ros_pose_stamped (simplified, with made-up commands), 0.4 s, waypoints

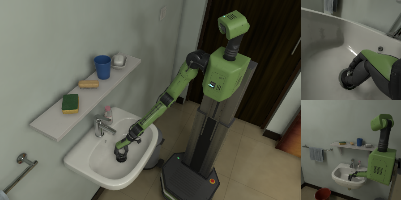R 531 -342 800, 25 18 -95, 76 -65 8, 15, tips 17 28 124, 21 59 125, 4 58 124, -12 51 120. Camera 1180 315 2164, -60 -43 -67, -62 78 7
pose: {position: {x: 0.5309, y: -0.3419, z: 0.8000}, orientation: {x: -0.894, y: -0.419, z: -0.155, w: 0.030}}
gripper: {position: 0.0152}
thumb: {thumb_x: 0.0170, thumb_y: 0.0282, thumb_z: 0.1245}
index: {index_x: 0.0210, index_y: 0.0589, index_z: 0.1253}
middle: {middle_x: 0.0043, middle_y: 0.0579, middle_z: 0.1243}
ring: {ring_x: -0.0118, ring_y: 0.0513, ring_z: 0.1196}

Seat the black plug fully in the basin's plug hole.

pose: {position: {x: 0.5282, y: -0.3403, z: 0.8019}, orientation: {x: -0.895, y: -0.416, z: -0.155, w: 0.035}}
gripper: {position: 0.0262}
thumb: {thumb_x: 0.0166, thumb_y: 0.0213, thumb_z: 0.1241}
index: {index_x: 0.0211, index_y: 0.0672, index_z: 0.1253}
middle: {middle_x: 0.0043, middle_y: 0.0655, middle_z: 0.1243}
ring: {ring_x: -0.0119, ring_y: 0.0583, ring_z: 0.1198}
